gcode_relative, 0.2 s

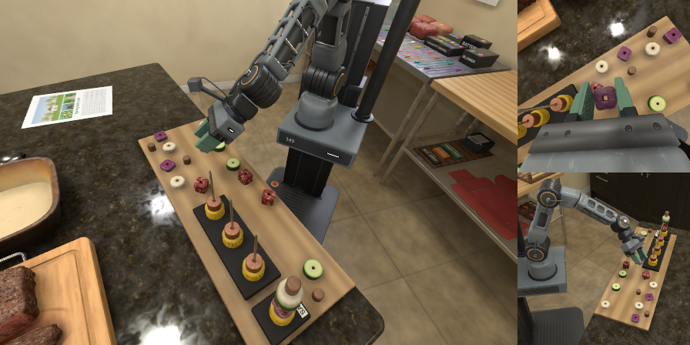R 543 -162 155, 45 -56 -70, -78 -63 0, 34. Base. Camera 908 151 552, -62 -27 -74, -45 89 5

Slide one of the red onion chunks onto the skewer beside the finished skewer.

G91 G1 X23.9 Y40.8 Z12.7 A-0.1 B0.1 C6.9 S31.7
